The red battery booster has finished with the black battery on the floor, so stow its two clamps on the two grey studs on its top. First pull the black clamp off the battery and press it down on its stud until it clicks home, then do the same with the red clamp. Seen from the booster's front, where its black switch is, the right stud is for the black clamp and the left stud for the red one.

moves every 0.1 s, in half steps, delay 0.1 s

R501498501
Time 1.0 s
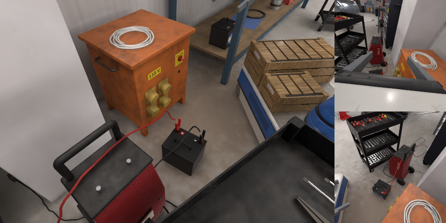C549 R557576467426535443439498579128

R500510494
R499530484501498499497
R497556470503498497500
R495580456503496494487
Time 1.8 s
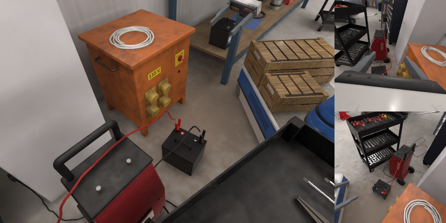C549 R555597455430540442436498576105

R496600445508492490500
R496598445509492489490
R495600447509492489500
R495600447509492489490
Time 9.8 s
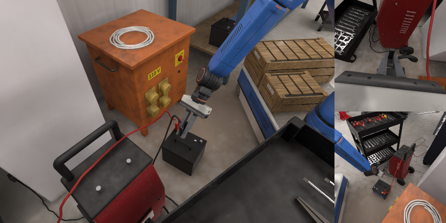C549 R511679371458579455426500568017

R437408457499516501500
R436408456500516503500
R433410456501514501500
R433412453500510500500
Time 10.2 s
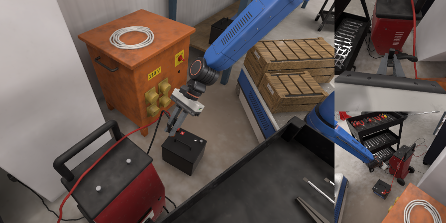C549 R498662362454579459434500575017

R433416453499510501500
R430420447499510501500
R430424444500508503500
R435432443500506500500
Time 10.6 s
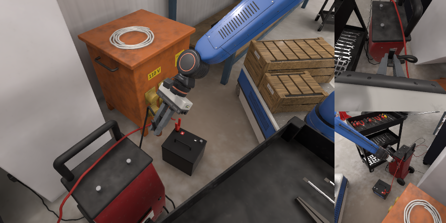C549 R484646352451579462439500579017

R439438448499504501500
R448450455499504501500
R461462463
R474474472500502503500
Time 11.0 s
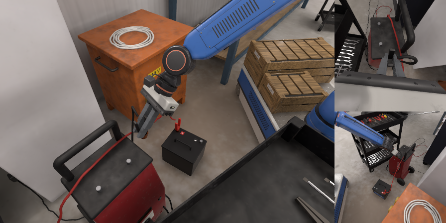C549 R472636342451579464441501581017

R484482485
R493488495
R497492500
R500494500
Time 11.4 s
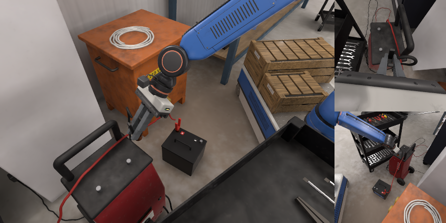C549 R469634338450579464442500581017

hold
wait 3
R495494483
R488496463
R482498441
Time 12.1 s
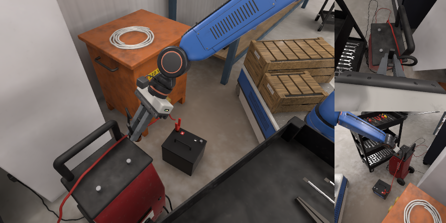C549 R468633336450578464442500581017

R478498434
R479498435
R483502445
R488506463
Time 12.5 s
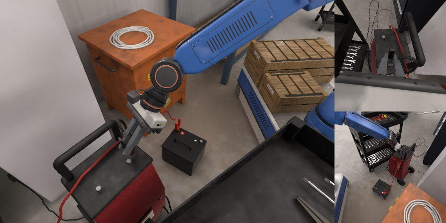C549 R464635323450579464442500581017

R493508477
R496510490
R500508497
R501508501
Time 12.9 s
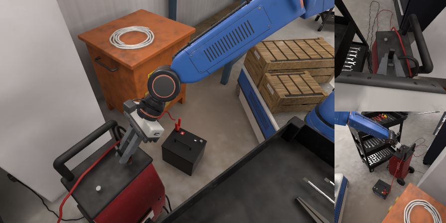C549 R463637319450578464442500581017

R501506501
R500508503
R501510501
R501512501
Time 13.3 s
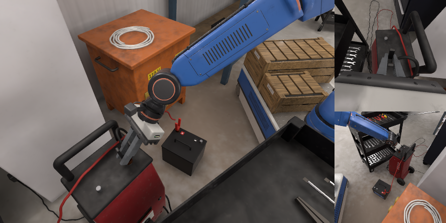C549 R463640319449578464442500581017

R500510500
R500508500
hold
R500500500
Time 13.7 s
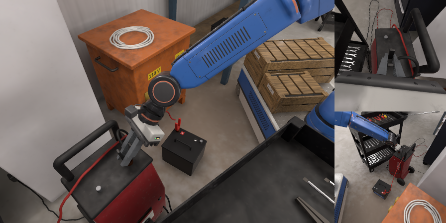C549 R463642319449578464442500581017

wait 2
R500510500
R500520500
R500524500
R500526500
hold
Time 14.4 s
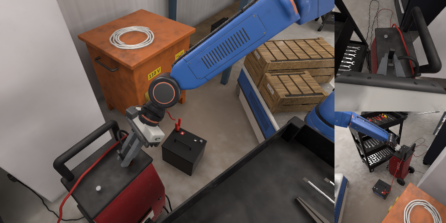C549 R463643319449578464442500581017

hold
R500510500
R500504500
R500498500
R500494500
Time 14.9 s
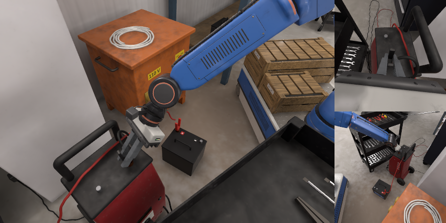C549 R463644319449578464442500581017

hold
hold
hold
R501498501500500500529
hold
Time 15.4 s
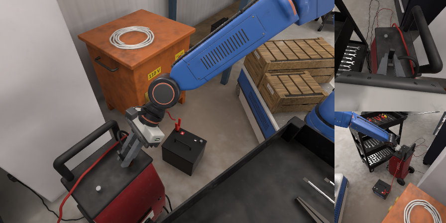C549 R463644319449578464442500581017

hold
hold
hold
hold
R503492503
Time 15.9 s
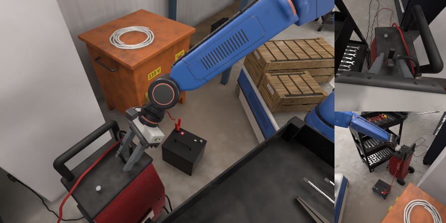C549 R463644319450578464442500581046

R514476509
R525456518
R541430530
R553422544
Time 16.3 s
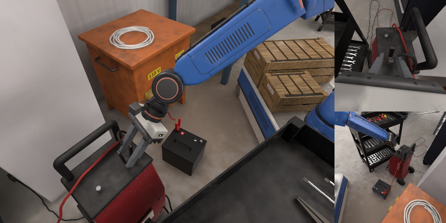C549 R466639321449578464442500581046

R562450565500498500500
R561492582
R558526593500496497500
R558534593499494499500
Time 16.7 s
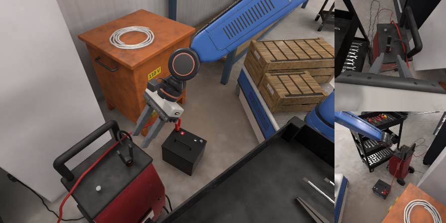C549 R476632333449578464441500581046

R554540595500492500500
R551544594500492500500
R549548593500492500500
R548550591500490500500
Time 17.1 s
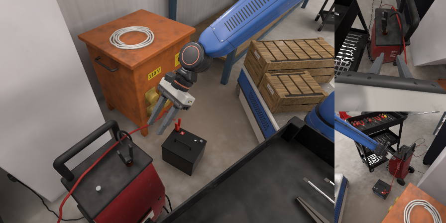C549 R488642354451578461437500578046

R547552590500490500500
R545554591500490500500
R545556591500490500500
R542558591500490500500
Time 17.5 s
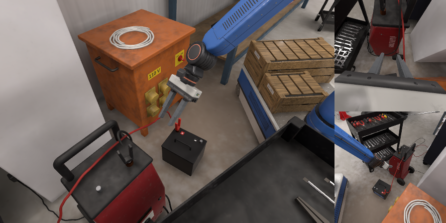C549 R497653372454578457432500573046

R538560590500490500500
R538562590500488500500
R535562589500488500500
R535564589500488500500
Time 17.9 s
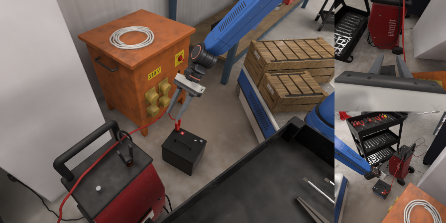C549 R505665390457577454426500568046

R533566586500490500500
R531568588500490500500
R529570585500488500500
R526572585500488500500
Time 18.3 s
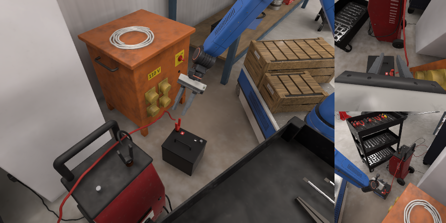C549 R511680407460577450422500562046

R523572579500490500500
R519570572500492500500
R514562557500492500500
R509550543500494500500
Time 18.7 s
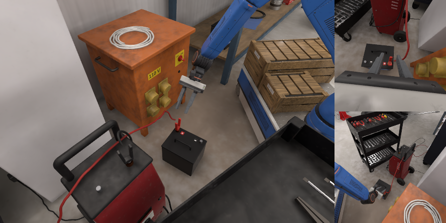C549 R515694422464577447417500556046

R504532526
R502520514
R501508504500500500500
R501502501
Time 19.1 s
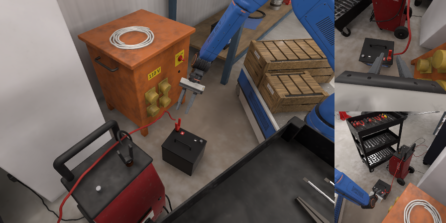C549 R516701427465577446416500554046

hold
hold
R499518499
R497544497500498500500
R495572494
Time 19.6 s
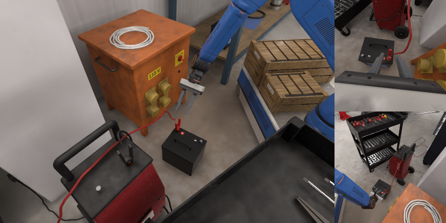C549 R516704427466577446416500554046

R489582488500498503500
R483582475
R479572465
R478556464500500500500
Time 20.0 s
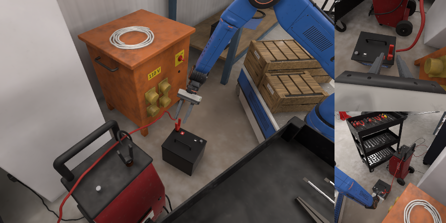C549 R514719424466577445415500553046

R479544468
R484530477
R489518483
R495508491
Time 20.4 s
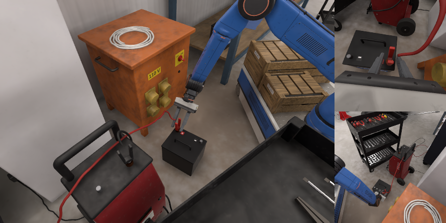C549 R510730417466577445415500553046

hold
hold
R501494501500500500460
R501496501500500500460
R500496500500500500460
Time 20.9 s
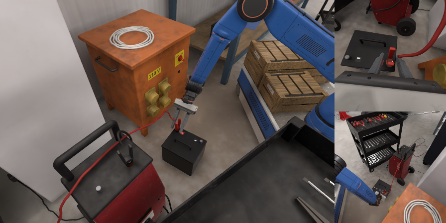C549 R509731416466577446415500553046

R500496500500500500463
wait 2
R500494500
R500486500
R500476500
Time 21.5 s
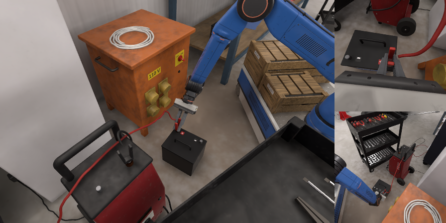C549 R509731417466577446415500553017

R500462500
R500452500
R500450500
R501456501
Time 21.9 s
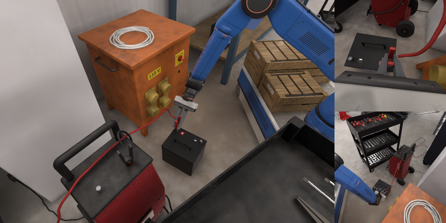C549 R509724416466577446415500553017

R501470501
hold
hold
hold
hold
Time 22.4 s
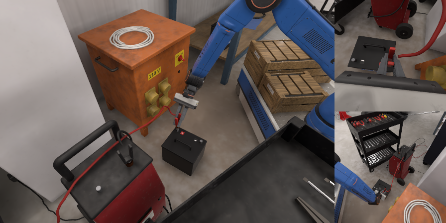C549 R509720417466577446415500553017

R495476488500498503500
R487454477503498506500
R478428461507504507500
R473414452511512506500
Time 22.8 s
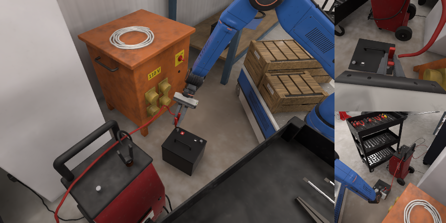C549 R508715414465577446415497552017

R469406442514522503500
R469408439517530504500
R467406440517534504500
R466402447517534504500
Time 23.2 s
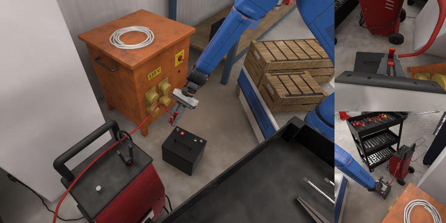C549 R502700404457580458422491562017

R463398453514534506500
R462396456512532508500
R462394456508530509500
R464392454507528510500
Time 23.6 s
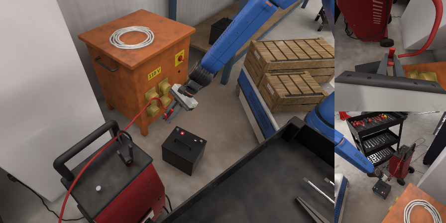C549 R494678393445581480442480579017

R467392455504526510500
R470390455501522510500
R471388453499522511500
R473388449499520511500
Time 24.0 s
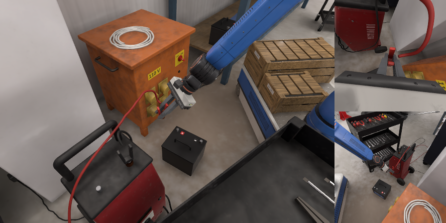C549 R488657383438578492457475587017

R476390446497520511500
R476390446494518511500
R477392442494518511500
R480392440494516511500
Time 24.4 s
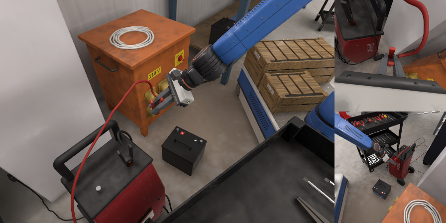C549 R483639374432574498470474592017

R482392435492516510500
R482394435490514509500
R482400433488514508500
R482400433488514508500
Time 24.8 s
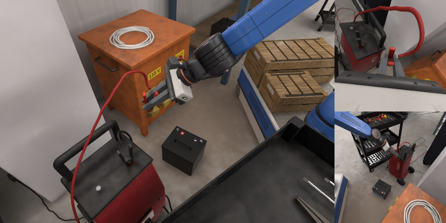C549 R479617359428569503483478596017

R479404427487516506500
R475410422485516508500
R469422415484514506500
R462438410484514504500
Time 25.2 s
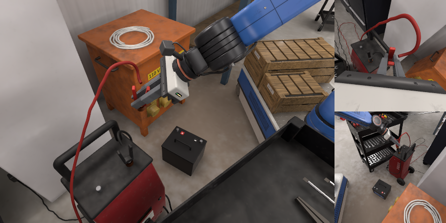C549 R475599344425566505495487599017

R449466408483514499500
R440496411483514496500
R436534423487514495500
R435560437492512494500
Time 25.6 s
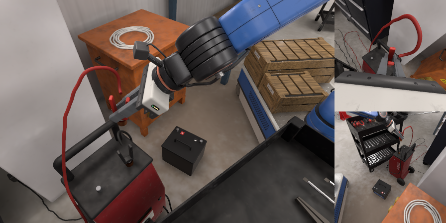C549 R464595326428569505504497600017

R437580455493510493500
R442588469496508493500
R450590483496506493500
R457584488497506494500
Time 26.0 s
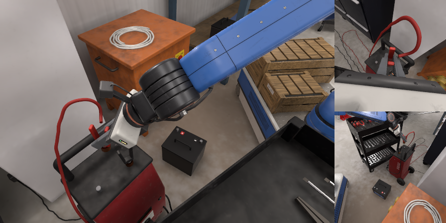C549 R452613317432573508511500599017

R466570496499504496500
R478556496500504497500
R487534498500502497500
R494518500
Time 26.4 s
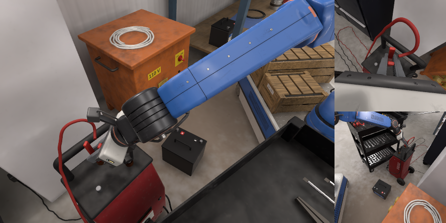C549 R445627315436576509515500599017

R497502500
R499500501
hold
hold
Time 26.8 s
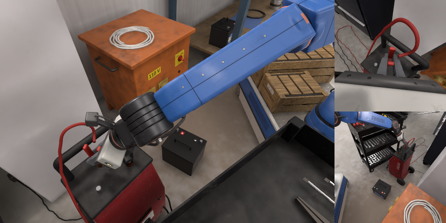C549 R445629315436576509515500599017

hold
R501494501500502500500
hold
hold
hold
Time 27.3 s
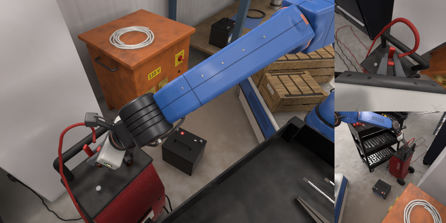C549 R445629315436577510515500599017

hold
hold
R503492503
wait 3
R501498486
R499504469
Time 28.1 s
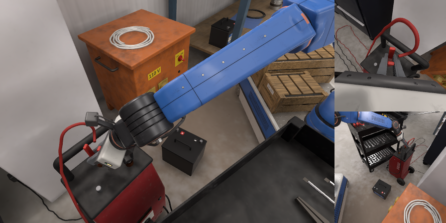C549 R445629315436577510515500599017

R497512452
R495514447
R498514448
R499516457
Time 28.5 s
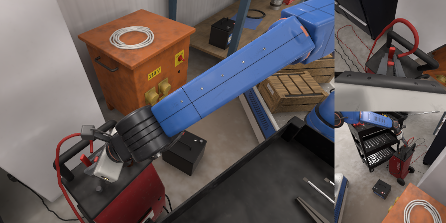C549 R444631308437577510515500599017

R500514473
R501514486
R500508494
R501506499
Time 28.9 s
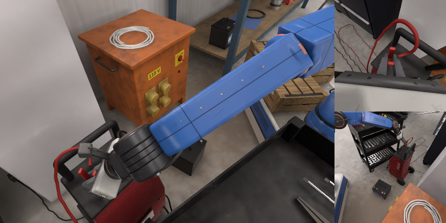C549 R444636301437577510515499599017

R500506500
R501506501
R501508501
R501508501
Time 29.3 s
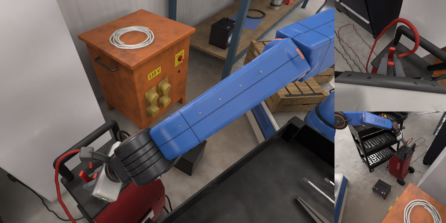C549 R444639300436576510515500599017

R501510501
R501510501
hold
hold
